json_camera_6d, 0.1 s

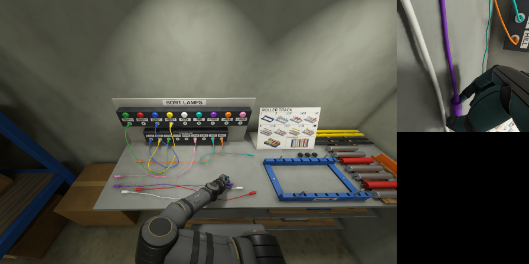R 179 301 763, 71 52 48, -2 -66 75, 12, tips 10 22 105, 13 57 105, 5 37 62. Base. Head 0 42. Camera 741, 0 -75 -66
{"arm": {"position": [0.179, 0.301, 0.763], "rotation": [-0.708, 0.537, 0.458, -0.017, -0.661, 0.750], "gripper": 0.012, "thumb": [0.010, 0.022, 0.105], "index": [0.013, 0.057, 0.105], "middle": [0.005, 0.037, 0.062]}, "base": [0.000, 0.000, 0.000], "head": [0.001, 0.725]}

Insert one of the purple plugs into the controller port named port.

{"arm": {"position": [0.179, 0.300, 0.763], "rotation": [-0.708, 0.537, 0.459, -0.018, -0.664, 0.748], "gripper": 0.006, "thumb": [0.012, 0.027, 0.105], "index": [0.013, 0.053, 0.105], "middle": [0.005, 0.037, 0.062]}, "base": [0.000, 0.000, 0.000], "head": [0.002, 0.725]}
